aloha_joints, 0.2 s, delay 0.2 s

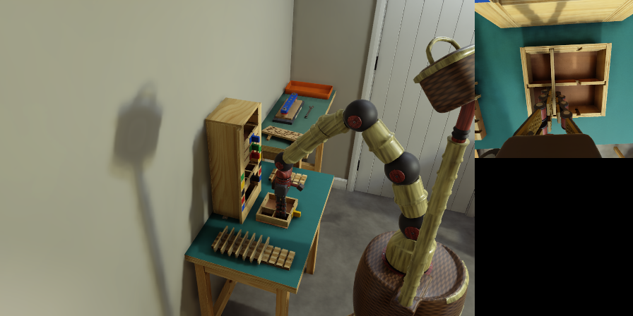R joints -2 25 12 105 1 38 -14, 585 24 36, 0 1 -100, 28 -96 0, 5. Torso joints 70. Base. Camera -131 1192 1268, 53 -64 -56, -78 -62 -3
[-0.039, 0.440, 0.213, 1.826, 0.010, 0.658, -0.249, 0.04, 0.070, 0.000, 0.000, 0.000]

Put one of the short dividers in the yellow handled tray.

[-0.040, 0.451, 0.218, 1.820, 0.007, 0.652, -0.247, 0.00, 0.070, 0.000, 0.000, 0.000]
